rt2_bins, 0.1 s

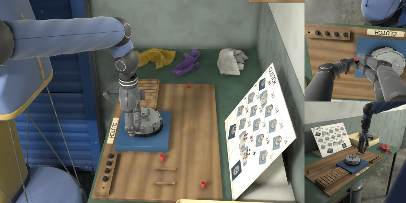R 652 -217 916, 1 0 -100, -19 98 0, 3, tips 0 -13 176, 15 13 178, -15 13 178. Base. Camera 1048 -1318 1805, -23 80 -56, 96 26 -3

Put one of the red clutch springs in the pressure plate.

0 130 145 137 128 128 128 255 128 128 128 128 128 128 128 128 128 128 128 128
